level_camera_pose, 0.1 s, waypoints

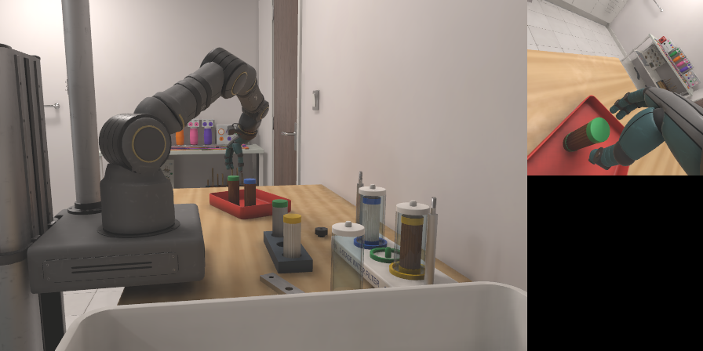R -90 189 1335, 0 100 0, -52 0 85, 56, tips 13 5 104, 21 74 106, 6 74 105. Base. Camera 328, 0 16 99, 100 0 0
R478547584500600500448500585056t500500500i500500500m500500500 B500500500

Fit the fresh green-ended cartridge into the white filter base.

R490545555500600500449500586062t500496500i500503500m499502500
